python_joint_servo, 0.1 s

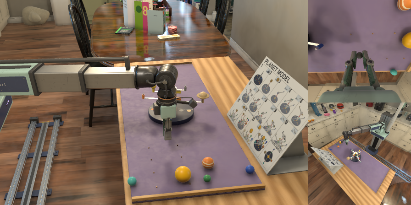R joints 18 94 158 160 0 -94 -18, 787 -242 84, 0 0 -100, 0 -100 0, 16. Torso joints 612. Camera 594 -1371 819, 12 88 -47, 99 -14 -2
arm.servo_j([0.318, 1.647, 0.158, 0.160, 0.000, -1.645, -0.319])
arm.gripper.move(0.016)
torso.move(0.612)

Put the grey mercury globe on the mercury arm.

arm.servo_j([0.237, 1.680, 0.165, 0.166, 0.004, -1.678, -0.237])
arm.gripper.move(0.000)
